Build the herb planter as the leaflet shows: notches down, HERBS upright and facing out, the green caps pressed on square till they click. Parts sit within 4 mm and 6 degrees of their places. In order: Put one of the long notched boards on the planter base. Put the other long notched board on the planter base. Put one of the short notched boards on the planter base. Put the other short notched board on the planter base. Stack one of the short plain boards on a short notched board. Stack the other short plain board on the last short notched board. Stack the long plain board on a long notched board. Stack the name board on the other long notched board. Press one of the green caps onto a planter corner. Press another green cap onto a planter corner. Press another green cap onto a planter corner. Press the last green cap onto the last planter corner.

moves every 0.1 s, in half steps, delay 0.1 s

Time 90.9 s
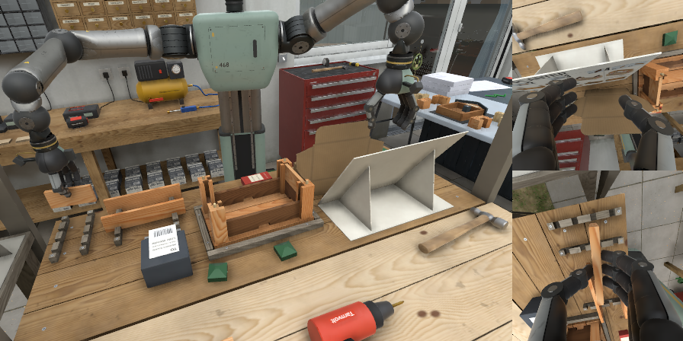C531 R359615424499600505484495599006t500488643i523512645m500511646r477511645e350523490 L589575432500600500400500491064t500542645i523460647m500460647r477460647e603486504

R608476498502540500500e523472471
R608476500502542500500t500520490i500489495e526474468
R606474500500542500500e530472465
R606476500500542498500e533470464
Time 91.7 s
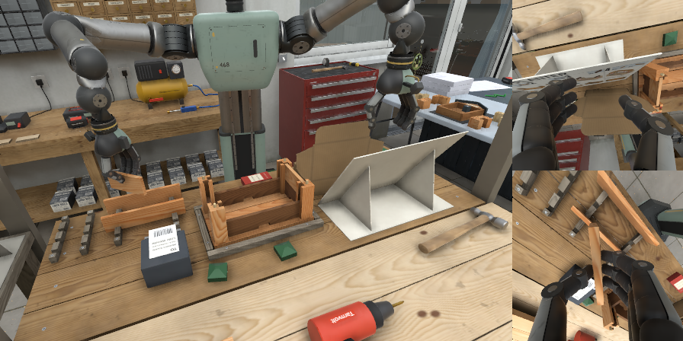C531 R406604422502600504545495589006t500487643i523511645m500511646r477511645e362511476 L589575432500600500400500491064t500542645i523460647m500460647r477460647e603487504

R606476500502542500500e554478456
R608480500500542498500e561472459
R608484498500542498500e567476458
R612488497500544500500e570486455
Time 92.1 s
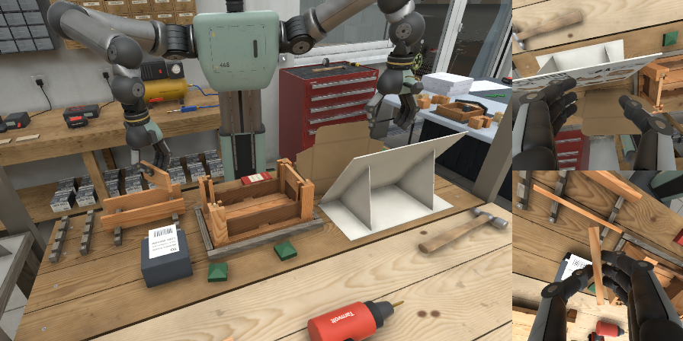C531 R429599422504600503570495571006t500487643i523511645m500511646r477511645e375505468 L589575432500600500400500491064t500542645i523460647m500460647r477460647e603487504

R616496500500546500500e574496454
R616500498500546500500
R602504499500542498500
R586508501500534498500e566500472
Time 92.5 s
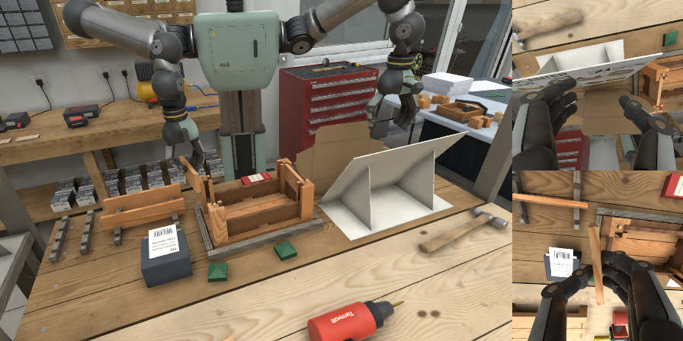C531 R454599421504600502590495544006t500487643i523511645m500511646r477511645e391506458 L589575432500600500400500491064t500542645i523460647m500460647r477460647e603487504

R551518502500522500500e552492483
R525524501498510500500e531498490
R506520501498504498500e509504496
R498514500e504506497
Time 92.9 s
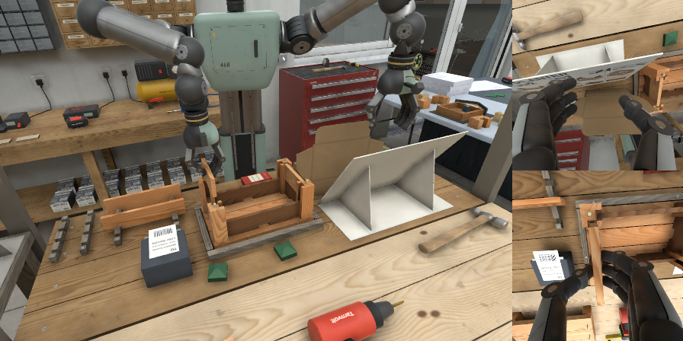C531 R462603421504600501594496534006t500487643i523511645m500511646r477511645e398505456 L589575432500600500400500491064t500542645i523460647m500460647r477460647e603487504

hold
hold
hold
Rt500519491
hold
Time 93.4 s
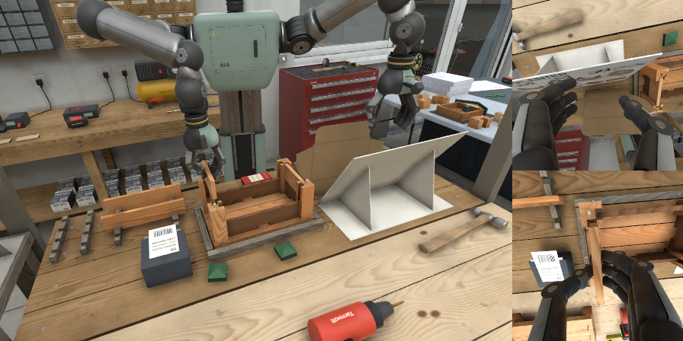C531 R462604421505600501594495534006t500487643i523511645m500511646r477511645e398506456 L589575432500600500400500491064t500542645i523460647m500460647r477460647e603487504

R496502503
R495502503
hold
hold
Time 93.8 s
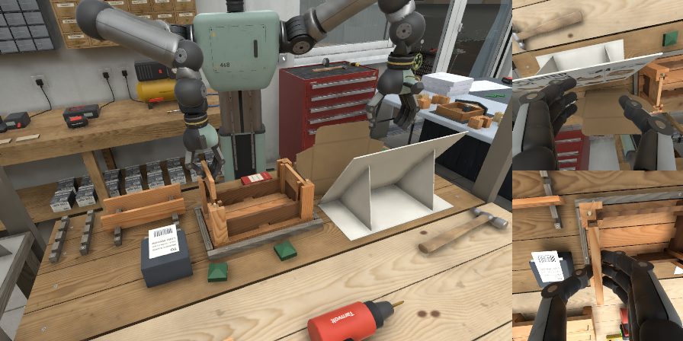C531 R461604421505600501594495534006t500487644i523511645m500511646r477511645e398506456 L589575432500600500400500491064t500542645i523460647m500460647r477460647e603487504

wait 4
R498504502
R496508503502498498500
R496512503
R496512503
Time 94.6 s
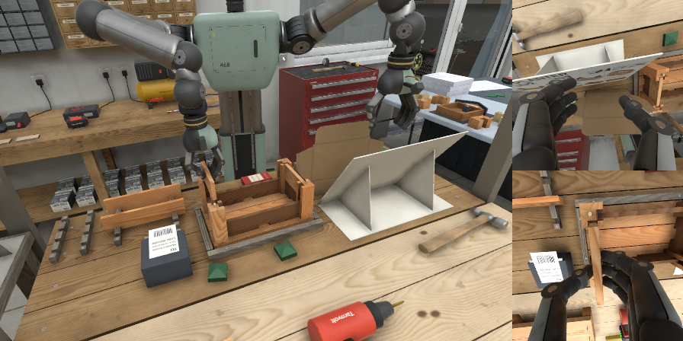C531 R461605421506600502593494535006t500487644i523511645m500511646r477511645e397507456 L589575432500600500400500491064t500542645i523460647m500460647r477460647e603487504

R498512502
R498512502r500488494
R498512502
R498512502
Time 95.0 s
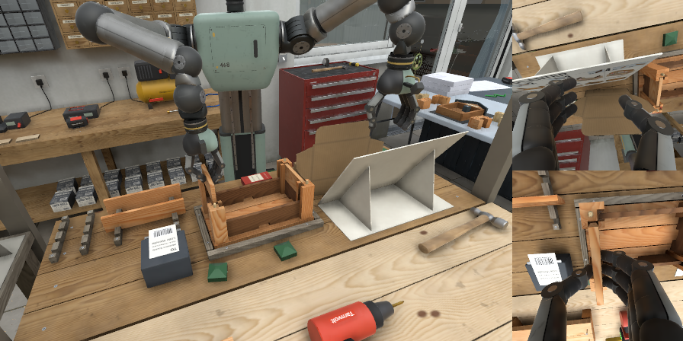C531 R461608421506600502593494535006t500487644i523511645m500511646r477511645e397508455 L589575432500600500400500491064t500542645i523460647m500460647r477460647e603487504

R498512502
R498512502
R498512500
R498512500
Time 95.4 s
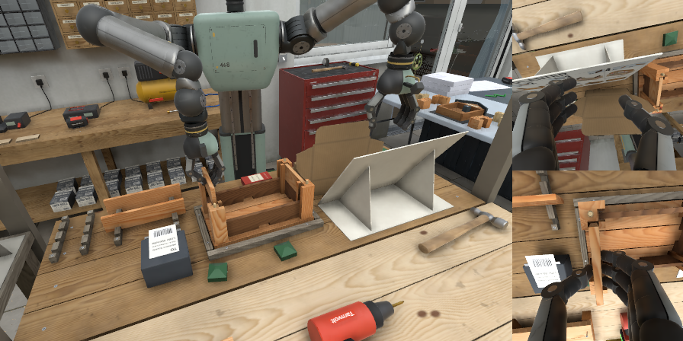C531 R461610421506600502593494535006t500487644i523511645m500511646r477511645e397510455 L589575432500600500400500491064t500542645i523460647m500460647r477460647e603487504

R498508502
R499504504
hold
hold
R498510502
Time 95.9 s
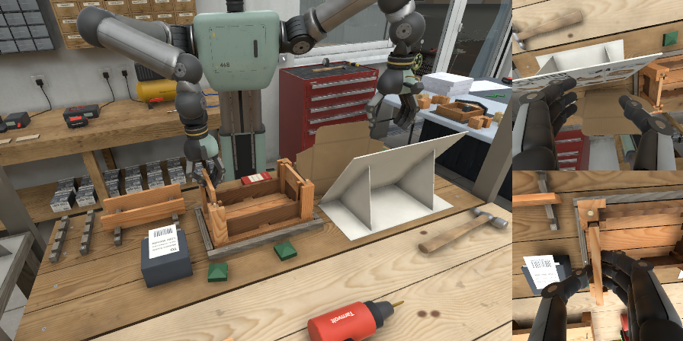C531 R461611421506600502593494535006t500487644i523511645m500511646r477511645e397510455 L589575432500600500400500491064t500542645i523460647m500460647r477460647e603487504

R498522502
R498538500498500500500
R498548500
R498544502
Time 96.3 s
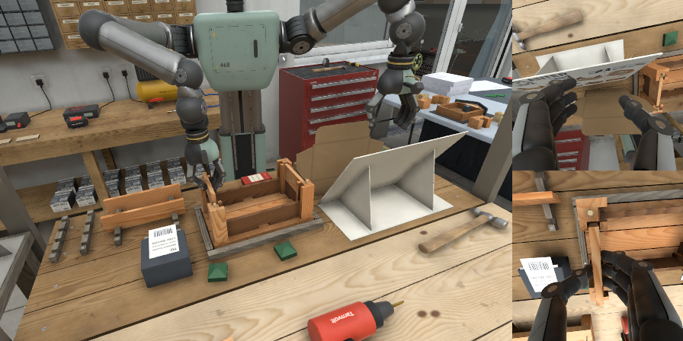C531 R461617421506600501594494535006t500487644i523511645m500511646r477511645e398515453 L589575432500600500400500491064t500542645i523460647m500460647r477460647e603487504

R498532502
R498520502
R498510500
R498504500
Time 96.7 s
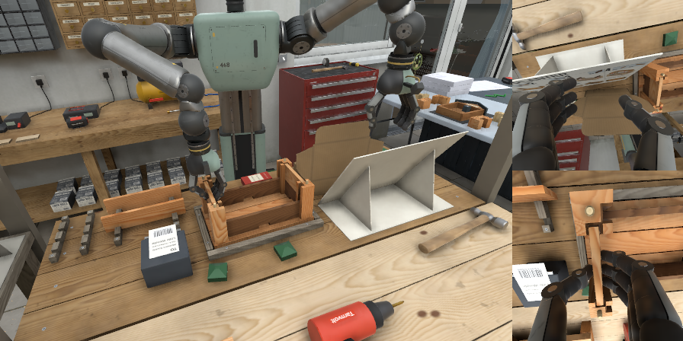C531 R461623421506600501593494535006t500487644i523511645m500511646r477511645e399518453 L589575432500600500400500491064t500542645i523460647m500460647r477460647e603487504

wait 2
Rt500510497i500494498m500492497r500494498
R498502502t500499500i500499500m500499500r500499500
Ri500501500m500501500r500501500
hold
Rt500500499i500501500m500501500r500501500
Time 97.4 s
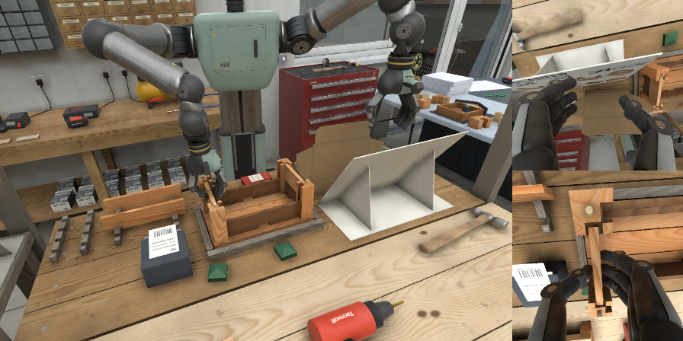C531 R461623421506600501594494535010t500485644i523513645m500512646r477512645e399518453 L589575432500600500400500491064t500542645i523460647m500460647r477460647e603487504

R496500503t500499500i500501500m500501500r500501500
R498488502t500496500i500504500m500504500r500504500
R498472502t500496500i500505500m500505500r500505500e501476504
R495446503500498500500t500497500i500504500r500504500e496460509
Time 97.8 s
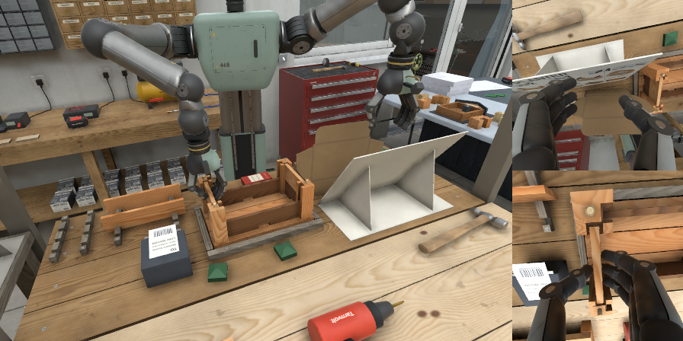C531 R461620421506600501594494535015t500482644i523516646m500515646r477515645e398515453 L589575432500600500400500491064t500542645i523460647m500460647r477460647e603487504

R484430503500492500500t500498501m500504500
R446444505500470500500t500498501i500502501r500502501
R407472507500448502500
R383498508500436502500
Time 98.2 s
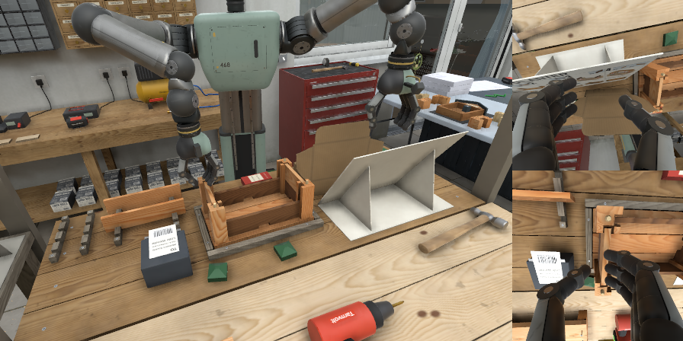C531 R450609421505600502584495554021t500480645i523519646m500519647r477518646e390507458 L589575432500600500400500491064t500542645i523460647m500460647r477460647e603487504

R377516507498432502500t500499500r500501500
R377530507498430502500r500501500e430512537
R381538508498432502500t500499500e430530537
R379542509496432503500e434536538
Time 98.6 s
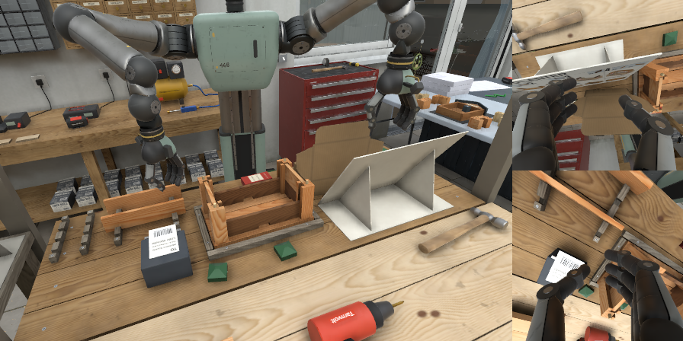C531 R424614422502600503547496588022t500479645i523519646m500519647r477519646e373510467 L589575432500600500400500491064t500542645i523460647m500460647r477460647e603487504

R379542509496430503500e434536544
R381540508496430501500e442534545
R385540507496434501500e446540546
R397536507496442501500e459530539
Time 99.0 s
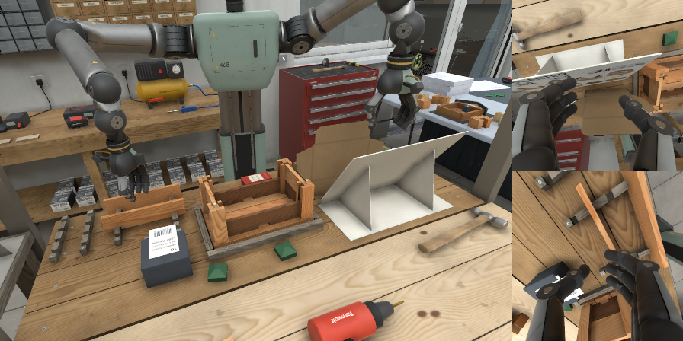C531 R398623424501600501498499600022t500479645i523519646m500519647r477519646e359518478 L589575432500600500400500491064t500542645i523460647m500460647r477460647e603487504

R414530508498450500500e468526533
R440520504498464500500e478524523
R460514504498476500500
R478508503498486502500
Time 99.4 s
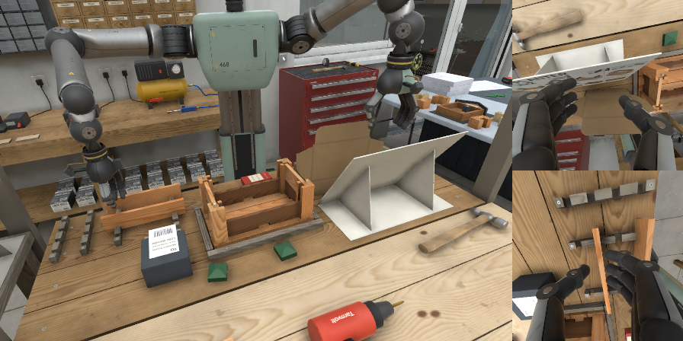C531 R384627424501600500470500595022t500479645i523519646m500519647r477519646e354523484 L589575432500600500400500491064t500542645i523460647m500460647r477460647e603486504

R490506502498492502500
R498502502
R499500504500500500500
R500500502
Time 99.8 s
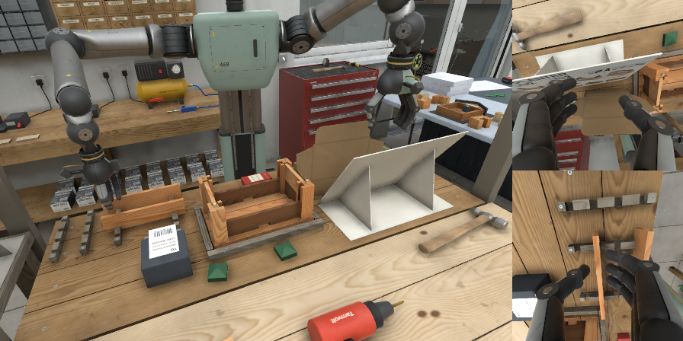C531 R382628425500600500466500594022t500479645i523519646m500519647r477519646e353523484 L589575432500600500400500491064t500542645i523460647m500460647r477460647e603486504

hold
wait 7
R502500502
hold
hold
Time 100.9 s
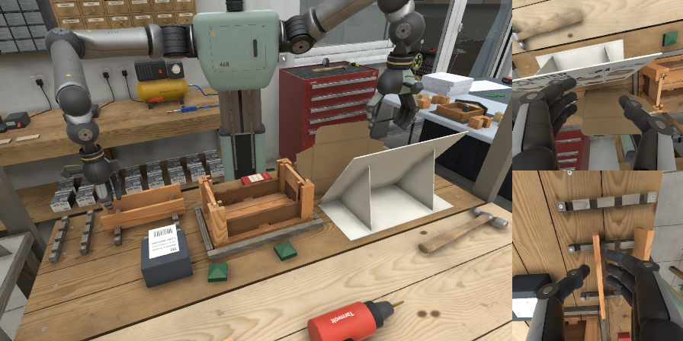C531 R382628424500600500467500594022t500479645i523519646m500519647r477519646e353523484 L589575432500600500400500491064t500542645i523460647m500460647r477460647e603486504

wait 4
R505508505
R512518508
R518532508
R522542510
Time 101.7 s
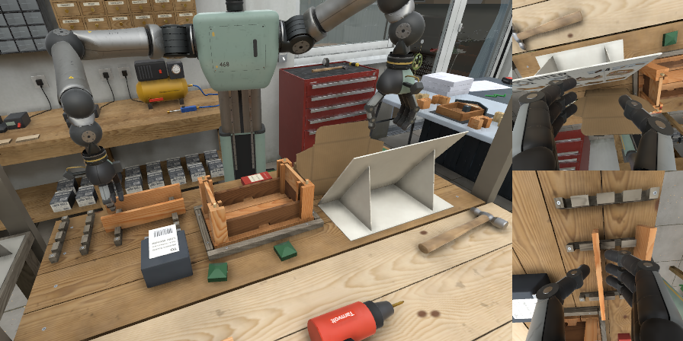C531 R385632425500600500466500594022t500479645i523519646m500519647r477519646e354525483 L589575432500600500400500491064t500542645i523460647m500460647r477460647e603486504

R519548510498500500500
R512546508
R505536505
R500526502t500502500i500499500m500498500r500499500
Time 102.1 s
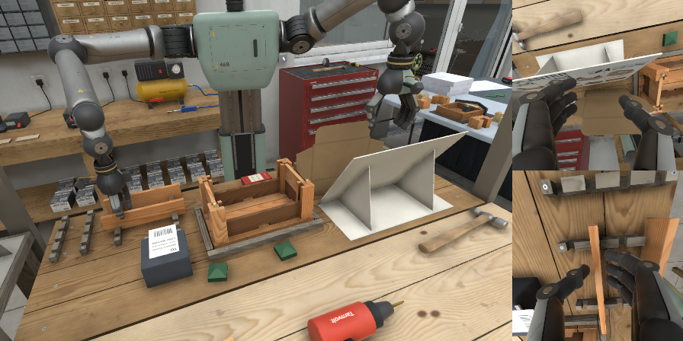C531 R388641426500600500466500594022t500479645i523519646m500519647r477519646e356529481 L589575432500600500400500491064t500542645i523460647m500460647r477460647e603486504

R498518502m500499500
R500510502t500506498i500497499m500497499r500497499
Rt500501500i500498500m500499500r500498500
Rt500504499m500498500
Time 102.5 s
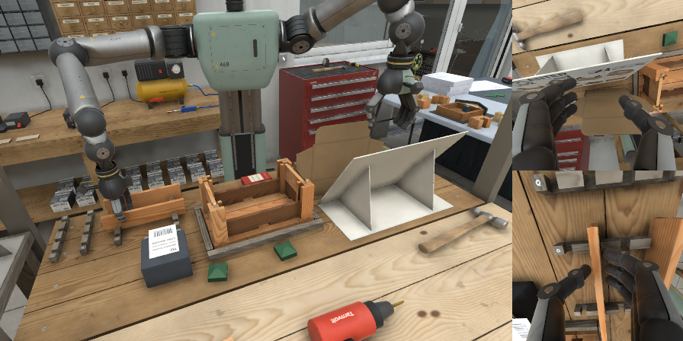C531 R387643426500600499467500594017t500482644i523517646m500517646r477517646e356530480 L589575432500600500400500491064t500542645i523460647m500460647r477460647e604486504

Rt500499501i500500501m500500501r500500501
Rt500503500i500497500m500496500r500497500
Rt500503501i500495500m500495500r500496500
Rt500504500i500495500m500495500r500495500
Rt500504500i500495500m500495500r500495500
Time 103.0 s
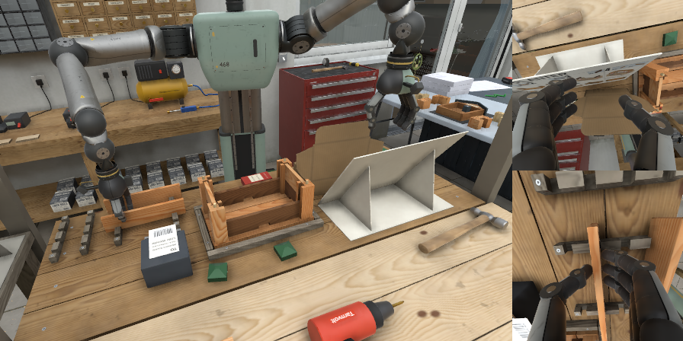C531 R387643426500600499466501594011t500485645i523513647m500513647r477514646e356530480 L589575432500600500400500491064t500542645i523460647m500460647r477460647e604486504

Rt500499500i500495500m500495500r500495500
Rt500501500i500499500m500499500r500499500
Rt500511496i500495498m500495498r500496498
Rt500522490i500492496m500491496r500492496
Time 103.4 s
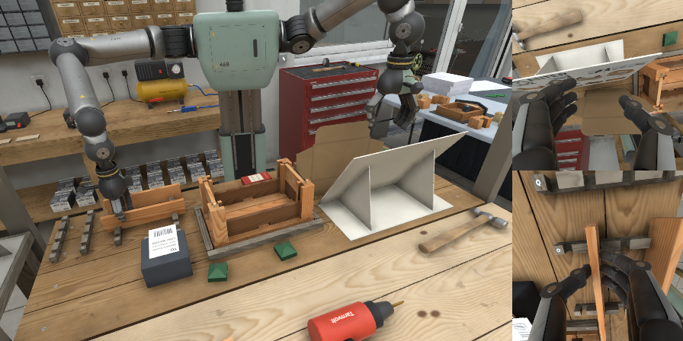C531 R387643426500600499467501594009t500485645i523511647m500511647r477512647e356530480 L589575432500600500400500491064t500542645i523460647m500460647r477460647e603486504

Rt500527485i500488494m500487494r500488494
Rt500525486i500487494
Ri500486494m500486493r500486494
Rt500524487
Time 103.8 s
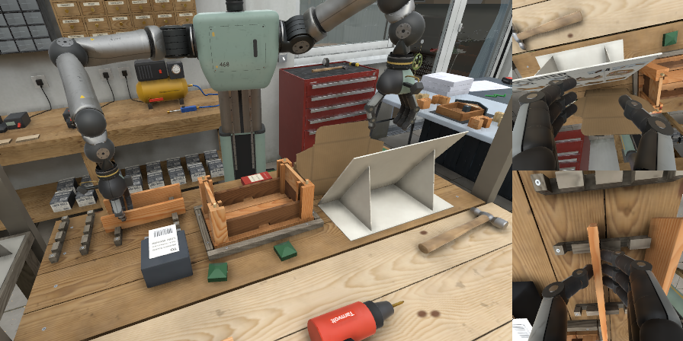C531 R387643426500600499466500594006t500488644i523511646m500511646r477512646e356530480 L589575432500600500400500491064t500542645i523460647m500460647r477460647e603486504

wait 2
R500492500505500503500
R500478500509500504500
R502456502509500502500
R502436502506500501500
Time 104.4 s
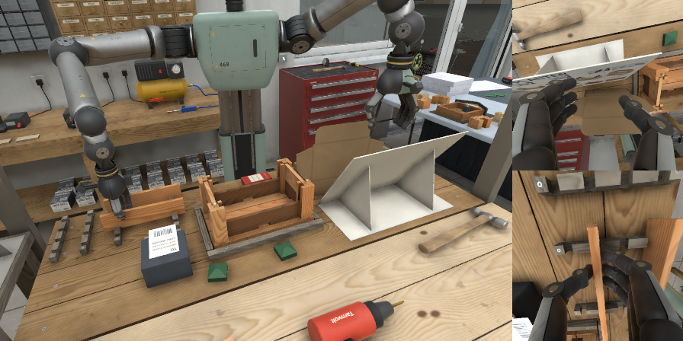C531 R387640426498600504466496594006t500488644i523511646m500511646r477512646e358527478 L589575432500600500400500491064t500542645i523460647m500460647r477460647e603486504

R501414504
R503398505
R511394506
R524396505e505448505
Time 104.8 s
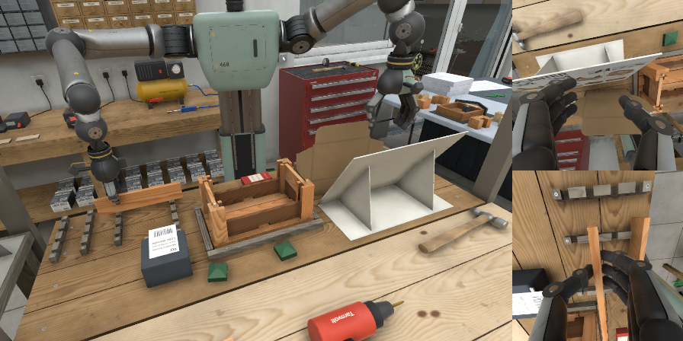C531 R388620427498600505466495594006t500488644i523511646m500511646r477512646e355520482 L589575432500600500400500491064t500542645i523460647m500460647r477460647e604486504

R542404504e519442492
R561412498e533434481
R586442492e551444461
R609474484e568454445
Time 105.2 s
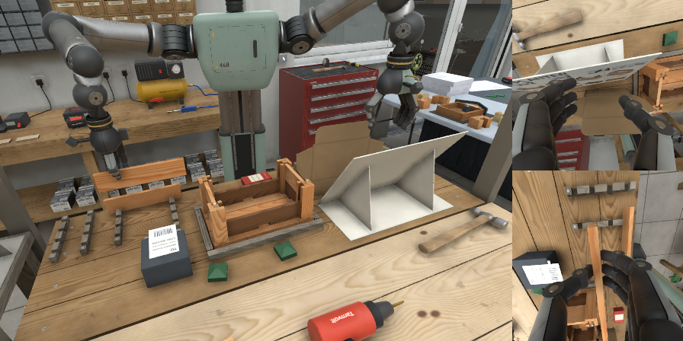C531 R398600426498600505466495594006t500488644i523511646m500511646r477512646e361507479 L589575432500600500400500491064t500542645i523460647m500460647r477460647e603487504

R619494482e579464439
R620498479e582476440
R618502480500500498500e582488444
R616502480
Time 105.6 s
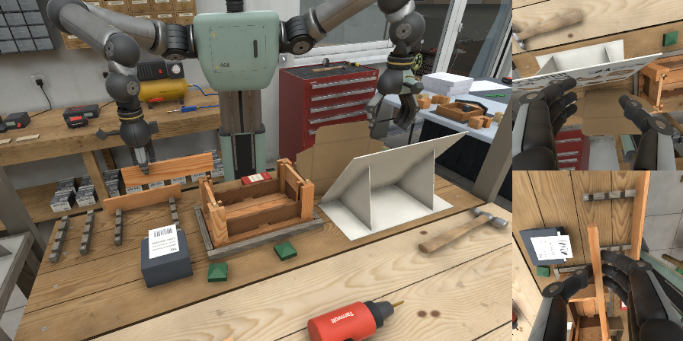C531 R424599422497600505466494594006t500488644i523511646m500511646r477512646e379502466 L589575432500600500400500491064t500542645i523460647m500460647r477460647e603487504

R616500480
R616500480
R618502480499500496500
R618502480
